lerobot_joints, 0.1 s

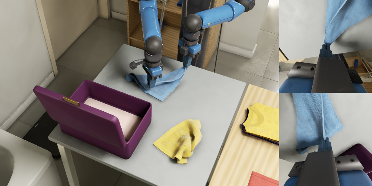R joints -34 13 78 -1 -89 -111, 451 27 57, 4 0 -100, 57 82 2, 3. L joints -23 -21 122 -1 -98 6, 292 127 104, 4 0 -100, -30 -95 -1, 2. Torso joints 774. Base. Camera 1448 541 1225, -58 -34 -74, -50 87 0
{"right_j1.pos": -33.9, "right_j2.pos": 12.9, "right_j3.pos": 77.9, "right_j4.pos": -1.5, "right_j5.pos": -88.7, "right_j6.pos": -111.4, "right_grip.pos": 3, "left_j1.pos": -23.5, "left_j2.pos": -21.2, "left_j3.pos": 121.5, "left_j4.pos": -0.8, "left_j5.pos": -98.4, "left_j6.pos": 5.6, "left_grip.pos": 3, "t1.pos": 774.1, "forward.pos": 0.0, "left.pos": 0.0, "turn_left.pos": 0.0}

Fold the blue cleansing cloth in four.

{"right_j1.pos": -33.0, "right_j2.pos": 11.4, "right_j3.pos": 85.5, "right_j4.pos": -2.4, "right_j5.pos": -92.7, "right_j6.pos": -108.5, "right_grip.pos": 4, "left_j1.pos": -23.4, "left_j2.pos": -20.3, "left_j3.pos": 123.8, "left_j4.pos": -2.2, "left_j5.pos": -99.8, "left_j6.pos": 0.6, "left_grip.pos": 3, "t1.pos": 774.2, "forward.pos": 0.1, "left.pos": 0.0, "turn_left.pos": 0.0}
